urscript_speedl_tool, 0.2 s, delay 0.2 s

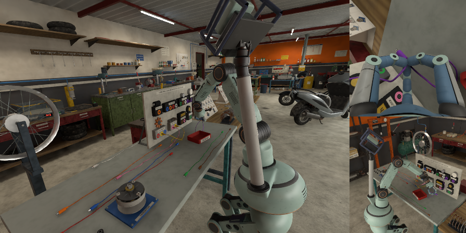R 220 433 1354, 26 76 59, -45 64 -62, 2, tips 0 -9 130, 8 3 132, -9 3 133. Base. Camera 1333, -1 28 96, 100 5 0

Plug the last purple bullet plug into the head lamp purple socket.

speedl(in_tool([-0.012, -0.097, -0.020, 0.06, -0.59, -0.42]), a=5)
rq_move(255)
set_thumb([0.000, 0.000, 0.000])
set_index([0.000, 0.000, 0.000])
set_middle([0.000, 0.000, 0.000])
set_base([0.000, 0.000, 0.00])
